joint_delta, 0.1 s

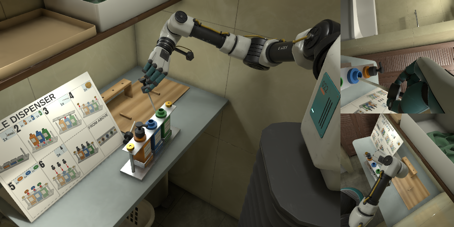R joints 20 55 93 115 -82 -105, 484 -326 250, 57 39 -72, -29 92 27, 16, tips 15 25 125, 15 67 125, 7 45 62, -10 42 56, -22 42 51. Torso joints 450. Base. Camera 339 487 808, 6 -77 -63, -100 -8 0

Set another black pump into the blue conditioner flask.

R452522563524549400484t500514496i502486496m500500500r500500500l501499501 B500500500
